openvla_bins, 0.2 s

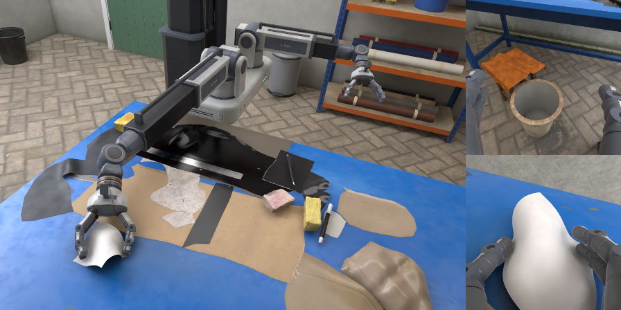R -289 212 801, 13 82 -56, -97 -1 -24, 73, tips 0 -46 148, 12 41 148, -12 47 148. L 543 -238 1469, -10 87 -49, -99 -9 5, 126, tips 0 75 145, 12 -74 147, -12 -74 147. Camera 690, 6 -79 -61

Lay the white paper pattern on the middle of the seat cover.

128 128 128 128 128 128 95 128 128 127 128 127 127 128 127 127 128 128 128 128 128 128 255 128 128 128 128 128 128 128 128 128
